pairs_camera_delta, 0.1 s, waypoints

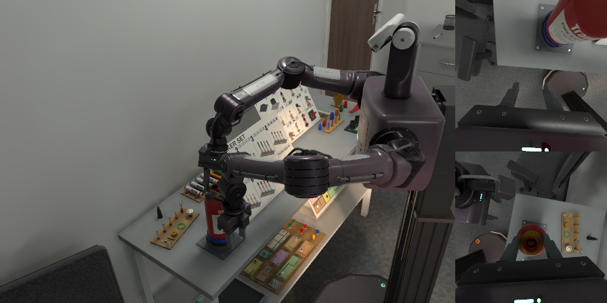R -43 124 1354, -7 97 24, -92 -16 36, 49. L 28 278 1289, 7 84 54, 63 -46 63, 50. Base. Camera 1084, -7 -84 -54

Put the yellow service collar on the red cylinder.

R: position x=+0 y=+0 z=+0 rotation rx=+0.1 ry=-0.1 rz=+0.4 grip=+15 | L: position x=+0 y=+0 z=+0 rotation rx=-0.1 ry=+0.0 rz=+0.0 | base forward=+0 left=+0 turn_left=+0.0
